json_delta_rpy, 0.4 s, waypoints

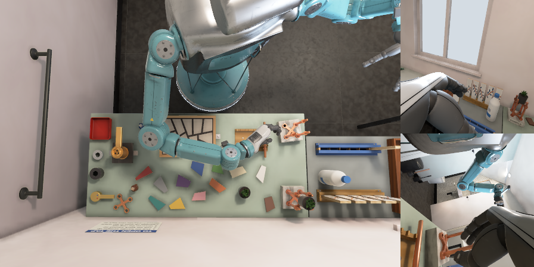R 498 36 105, 25 64 -72, -54 71 45, 23, tips 15 28 124, 21 66 126, 4 66 125. L 440 375 307, 38 -69 -62, -91 -41 -11, 96, tips 15 12 123, 21 -106 124, 4 -106 125. Base. Camera 496 -254 1111, -10 3 -99, 35 94 -1

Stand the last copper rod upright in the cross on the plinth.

{"right": {"position": {"x": 2.7, "y": -23.1, "z": -16.0}, "rotation": {"roll": -4.1, "pitch": 22.6, "yaw": -11.4}, "thumb": {"thumb_x": 0.2, "thumb_y": -0.2, "thumb_z": 0.0}, "index": {"index_x": 0.0, "index_y": 0.2, "index_z": 0.1}, "middle": {"middle_x": 0.0, "middle_y": 0.1, "middle_z": 0.0}}, "left": {"position": {"x": 0.0, "y": 0.0, "z": 0.1}}, "base": {"forward": 0.0, "left": -0.2, "turn_left": 0.0}}
